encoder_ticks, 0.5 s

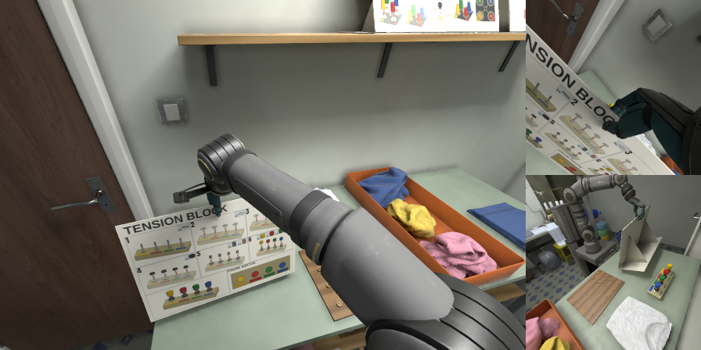R joints -41 -11 -16 100 -17 59 25, 428 135 1118, -5 0 -100, 100 7 -5, 0, tips 13 34 104, 21 44 105, 6 44 104. Torso joints 491. Base. Camera 25 135 1482, 80 -22 -56, -27 -96 0
1579,1922,1867,3188,1858,2717,2337,0,13,34,104,21,44,105,6,44,104,491,0,0,2048

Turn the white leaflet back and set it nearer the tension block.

1603,1930,1880,3247,1812,2675,2426,0,15,54,95,17,34,100,4,35,99,491,0,0,2048
